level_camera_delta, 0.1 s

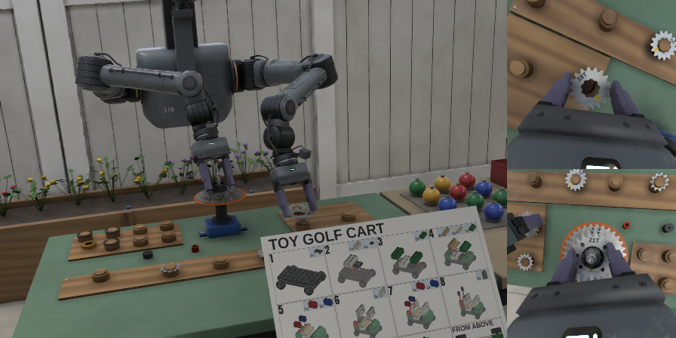R -120 444 1406, 22 88 -43, -89 0 -46, 55. L 92 523 1384, 21 88 -44, -90 0 -43, 73. Base. Camera 581, -2 28 96, 100 6 0

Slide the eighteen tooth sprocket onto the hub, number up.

R499496502 L478470502500513500490 B500500500
